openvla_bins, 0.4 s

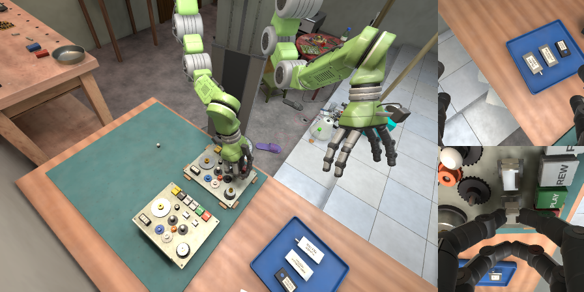R 77 92 713, 26 77 58, 62 -60 51, 7, tips 18 -10 146, 18 14 146, -18 5 143, -18 -5 143. L 336 43 499, 9 96 25, -97 14 -20, 126, tips 18 74 147, 18 -74 147, -18 -74 147, -18 74 147. Base. Camera 1518, 8 -60 -80

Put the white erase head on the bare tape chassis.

127 130 133 128 128 128 0 128 128 128 128 128 128 128 128 128 128 128 128 128 128 128 128 128 128 255 128 128 128 128 128 128 128 128 128 128 128 128 128 128 128
